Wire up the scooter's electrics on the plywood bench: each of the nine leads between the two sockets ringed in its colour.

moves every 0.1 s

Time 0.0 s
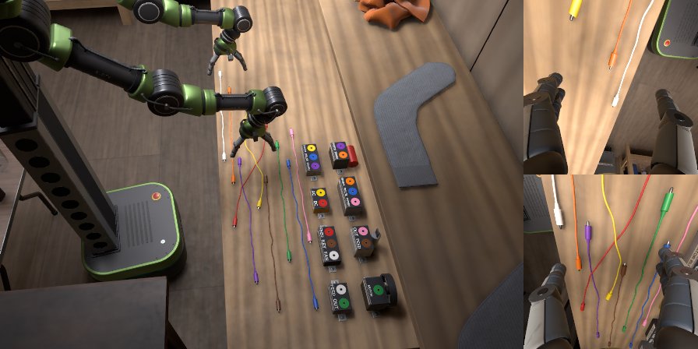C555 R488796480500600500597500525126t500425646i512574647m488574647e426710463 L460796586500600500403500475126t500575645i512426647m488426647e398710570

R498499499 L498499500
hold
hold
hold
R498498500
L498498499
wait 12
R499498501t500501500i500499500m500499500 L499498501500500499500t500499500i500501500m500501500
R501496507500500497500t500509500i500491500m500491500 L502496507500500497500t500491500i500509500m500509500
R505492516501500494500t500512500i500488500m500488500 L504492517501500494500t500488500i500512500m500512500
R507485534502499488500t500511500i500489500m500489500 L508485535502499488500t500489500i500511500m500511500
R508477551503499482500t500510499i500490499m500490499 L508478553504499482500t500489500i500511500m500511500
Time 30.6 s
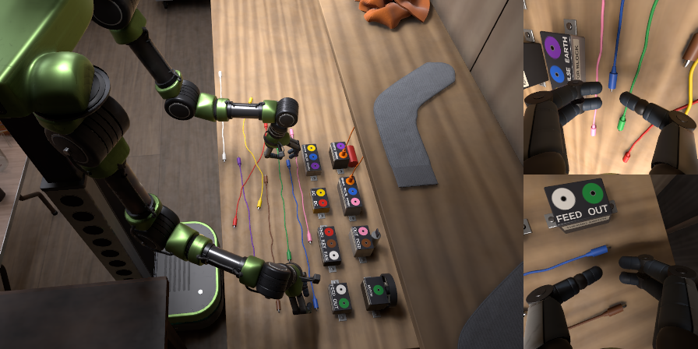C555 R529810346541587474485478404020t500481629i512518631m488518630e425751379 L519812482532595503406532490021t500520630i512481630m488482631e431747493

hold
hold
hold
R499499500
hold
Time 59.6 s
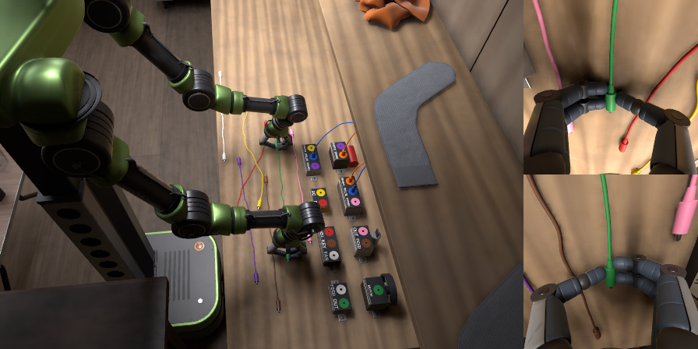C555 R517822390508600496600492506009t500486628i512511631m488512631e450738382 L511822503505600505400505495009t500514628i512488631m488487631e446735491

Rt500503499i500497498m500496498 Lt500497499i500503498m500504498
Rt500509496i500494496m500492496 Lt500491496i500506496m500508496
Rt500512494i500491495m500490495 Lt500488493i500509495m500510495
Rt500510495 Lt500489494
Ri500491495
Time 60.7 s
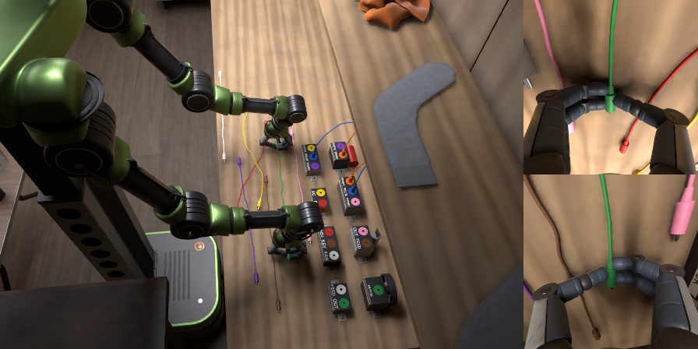C555 R518822391511599496599490506004t500489625i512510630m488511630e447739381 L511822503507600505400507495004t500511625i512490629m488489630e444736491

R496479498502502488500 L496479495499500488500
R497473494504504485500t500520484 L497473490497499485500t500480485
R500466487508508483500 L500466483494498482500
R504459480512512480500 L504460476491496479500
R507452474515516478500 L507453469487495476500
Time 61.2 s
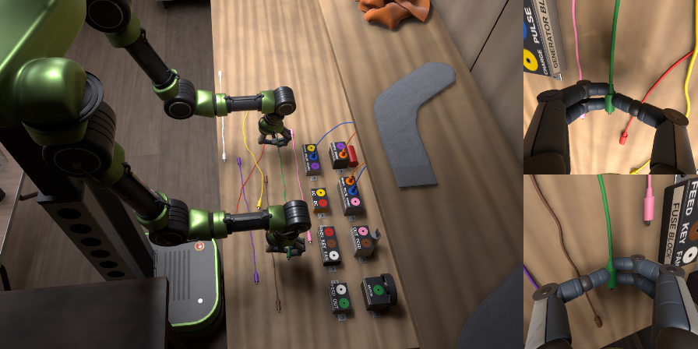C555 R518812388530595501595470498003t500491623i512510630m488512631e433744378 L512812498527596501404527492003t500510624i512490630m488488630e428743489

R509447469516519475500 L509449464484495474500
R509444467517521473500 L509445462482495473500
R509442466517521472500 L509444461481495473500
R509441466516521471500 L510443460479495473500
R510441466516521471500 L511443459478495473500
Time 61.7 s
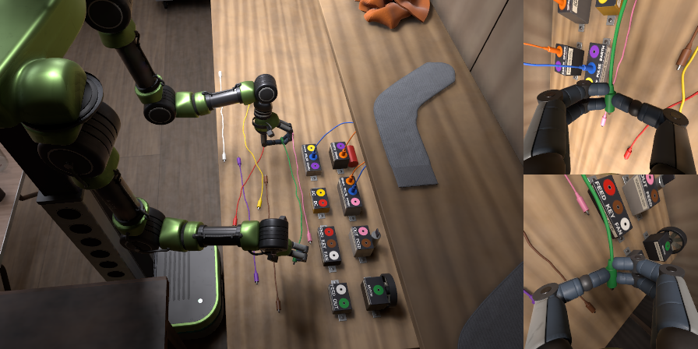C555 R523790376562578508575444465003t500491623i512510630m488512631e416747375 L516791483559579484420554476003t500510624i512490630m488488630e412746487

R511441468516522471500 L512443458477495474500
R511441470517522471500 L512443456476495476500
R511441472519522472500 L512444454474494479500
R511442474521522474500 L511444452471494481500
R511442476522521475500 L511445451469494484500
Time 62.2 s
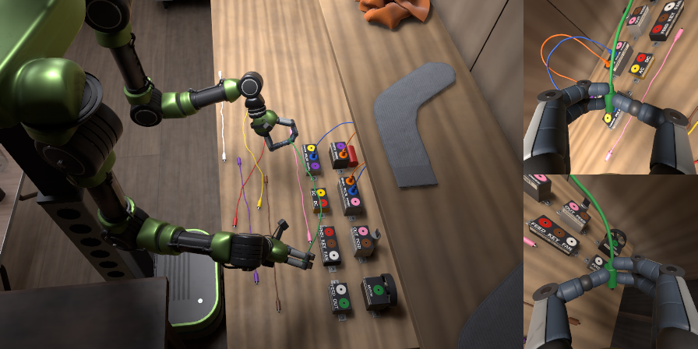C555 R528767364588548501536435433003t500491623i512510630m488512631e405747377 L522769465581549468441564450003t500510624i512491630m488488630e403747486

R511443478523521476500 L512446451468494487500
R510445483523521477500 L512448449469494489500
R509447490523520478500 L512450445470495491500
R508452501521518480500 L511453439472496493500
R506456511519517482500 L511456433473496494500
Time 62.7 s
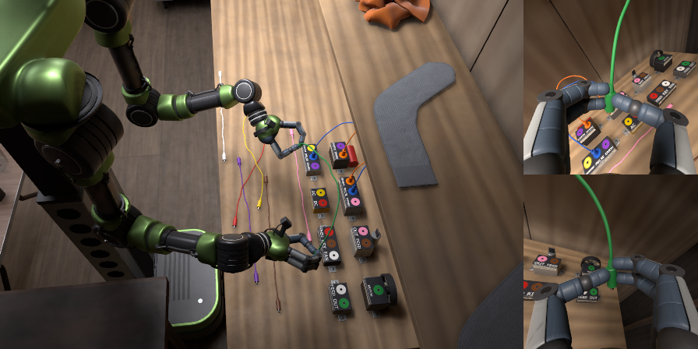C555 R533745358596522486497454411003t500491623i512510630m488512631e400746380 L527748444589522461455546423003t500510624i512491630m488488630e401747486

R505459520519515483500 L511458428474497496500
R504461525519513484500 L511460425475498498500
R504462526519511484500 L510461426475499500500
R504465525519509485500 L509464430477500501500
R503471521516507487500 L507471443481500501500
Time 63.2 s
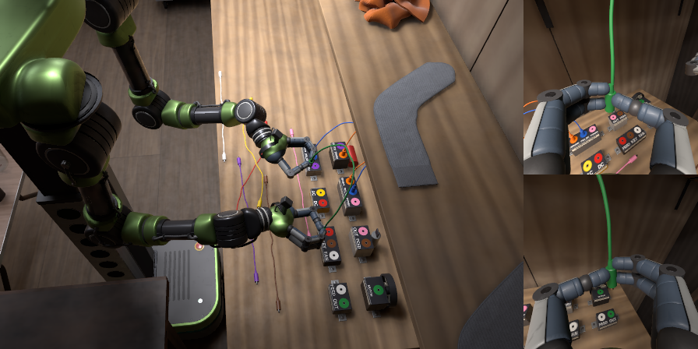C555 R535730366596507472473481405003t500491623i512510630m488512631e395746378 L532732416591507459459518411003t500510624i512491630m488488631e409746482

R502479515512505490500 L505479458486500501500
R500487509507503494500 L502487475
R499493505
hold
hold
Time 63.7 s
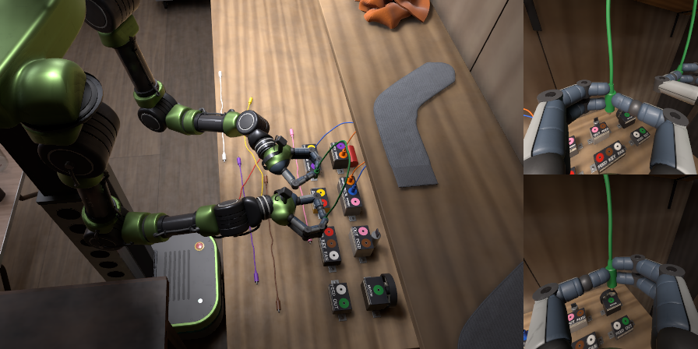C555 R536725369595503468468494406003t500491623i512510630m488512631e395746377 L533727405591503459459507409003t500510624i512491630m488488631e414746479

hold
hold
hold
hold
hold
hold
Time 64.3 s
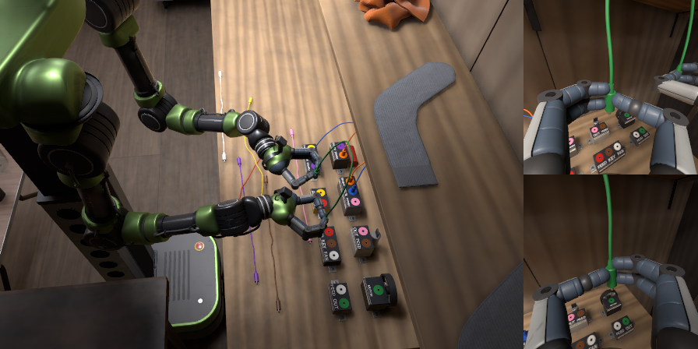C555 R536725369595502468468494405003t500491623i512510630m488512631e395746377 L533727405591503459459507409003t500510624i512491630m488488631e414746479

L498499501
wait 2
R499500501 L499501501
R499503501e501505500 L499504501e501504500
R499509501e501510500 L499509501e501510500
R499515501e501516500 L499515501e501516500
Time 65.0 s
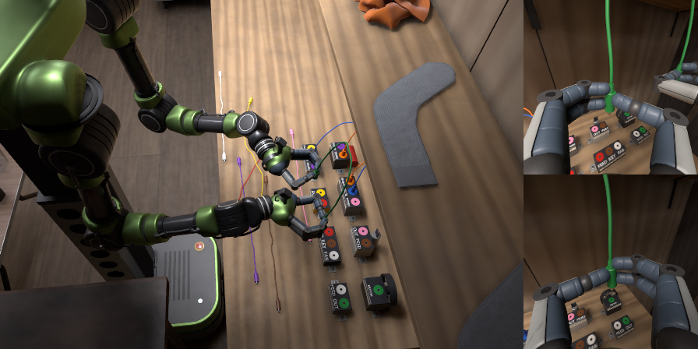C555 R536726370595502468468494405003t500491623i512510630m488512631e395747377 L533728406591503459459507409003t500510624i512491630m488488631e414747479

R499521500e501522500 L499520501e501522500
R499526500e500526500 L499526500e500526500
R499532500e499528500 L499532500e499528500
R498534500e499528500 L499534500e499529500
R498532501e499529500 L498532500e499529500
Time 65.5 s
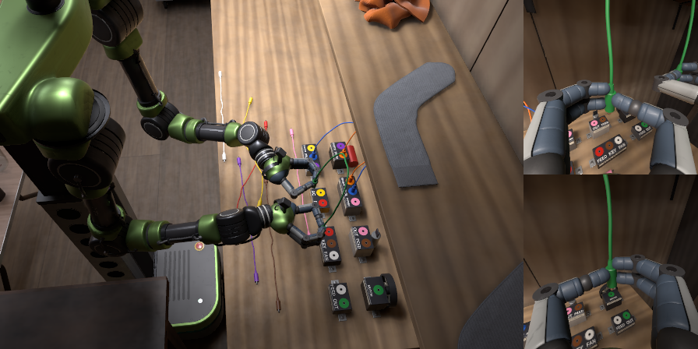C555 R536738369595502468468494405003t500491623i512510630m488512631e395756377 L533740406591503459459507409003t500510624i512491630m488488631e414756480

R498530501e500529500 L498529501e500529500
R499528501e501529500 L498528501e500529500
R499528500e501529500 L499528501e500529500
R499527500e501529500 L499527500e501529500
R499528500e501529500 L499528500e501529500
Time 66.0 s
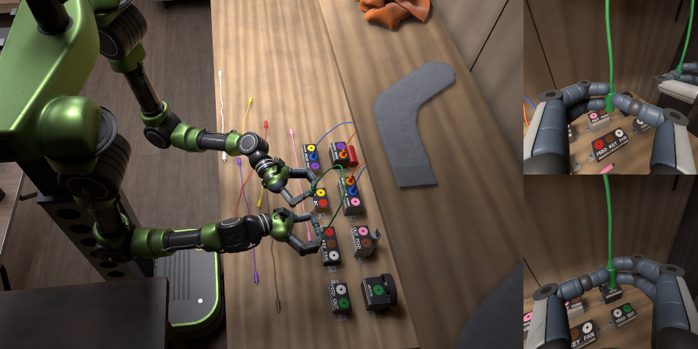C555 R536749369595502468468494405003t500491623i512510630m488512631e394767377 L533751406591503459459507409003t500510624i512491630m488488631e413768480

R499527501e501529500 L499527500e501529500
R499528501e500529500 L499528501e500529500
R499527501e501529500 L499528501e501529500
R499529500e500529500 L499528501e500529500
R499528500e500529500 L499528500e501529500
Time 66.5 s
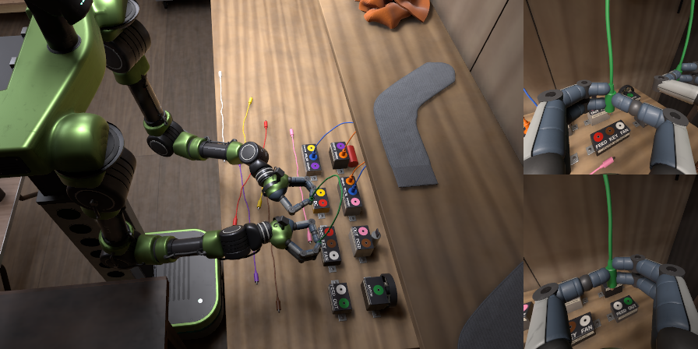C555 R536760370595502468468494405003t500491623i512510630m488512631e394779377 L533763406591503459459507409003t500510624i512491630m488488631e413779480

R499528500e500529500 L499528500e500529500
R498527500e501529500 L499527500e501529500
R498528501e500529500 L499528500e500529500
R498528501e500529500 L499528501e500529500
R499528501e501529500 L499528501e500529500
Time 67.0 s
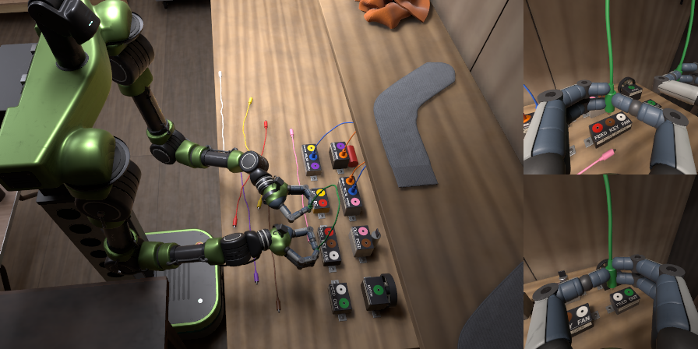C555 R536772370595502468468494405003t500491623i512510630m488512631e394790377 L533774406591503459459507409003t500510624i512491630m488488631e413790480

R499527500e501529500 L499528501e500529500
R499528500e501529500 L498528500e500529500
R499528500e501529500 L498528500e500529500
R499528500e501529500 L499528500e500529500
R499526500e501529500 L499526500e501529500
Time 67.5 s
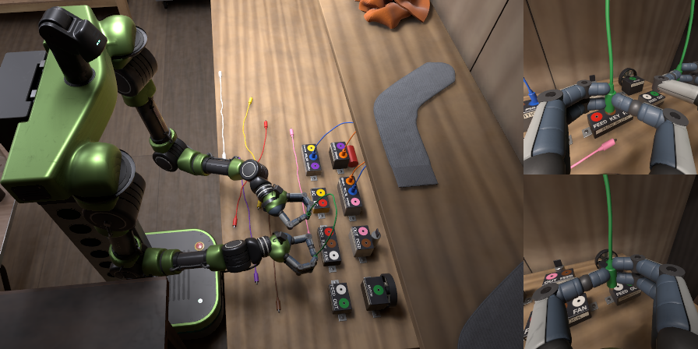C555 R536783369595502468468494405003t500491623i512510630m488512631e394801377 L533785406591503459459507409003t500510624i512491630m488488631e413801480

R499522501e502529500 L499522500e502529499
R499517501e502525500 L499517501e502524499
R499511501e502517500 L499510501e501516499
L499505501
hold
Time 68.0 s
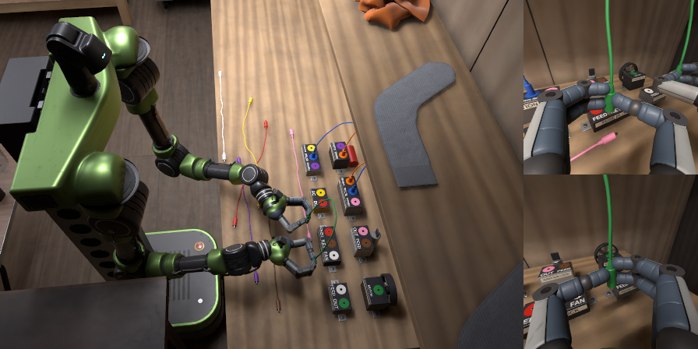C555 R536788370595502468468494405003t500491623i512510630m488512631e395810377 L533790406591503459459507409003t500510624i512491630m488488631e414810479

hold
hold
R505500499
R512501496
R525503492 L499500500
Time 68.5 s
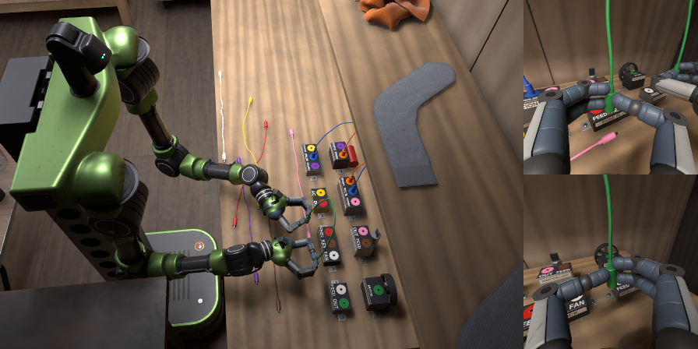C555 R538789369595502468468494405003t500491623i512510630m488512631e396810377 L533790406591503459459507409003t500510624i512491630m488488631e414810479

R536505488499499500500
R546506485
R552507484
R555508483499500501500
R556507482
